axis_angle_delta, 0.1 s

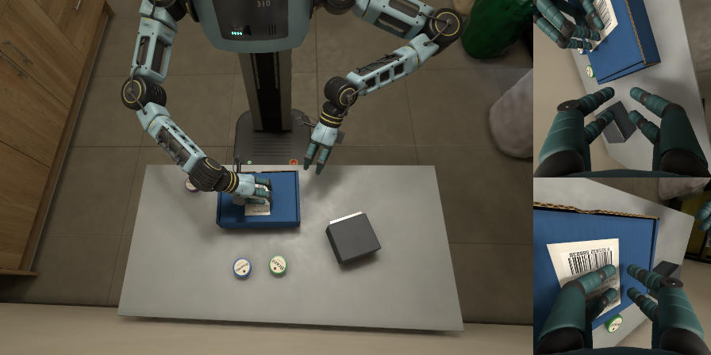R 538 36 98, -3 62 -79, -4 79 62, 14, tips 19 -16 131, 19 14 131, -19 15 131, -19 -15 131. L 461 179 145, 60 -26 -75, -69 30 -66, 19, tips 19 18 131, 19 -18 131, -19 -18 131, -19 17 131. Base. Camera 823 116 966, -36 -8 -93, -4 100 -7

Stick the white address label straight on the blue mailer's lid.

right position: 1.9 -0.2 1.0; rotation: 0.23 0.96 -0.19 0.3; gripper: 1.4; thumb: -0.1 -0.1 0.0; index: 0.0 0.0 0.0; middle: 0.0 0.1 0.0; ring: 0.0 -1.3 0.4
left position: 0.1 0.1 -0.1; gripper: 1.9; index: 0.0 0.0 0.0; middle: 0.0 0.0 0.0; ring: 0.0 0.1 0.0
base: 0.0 0.0 0.0
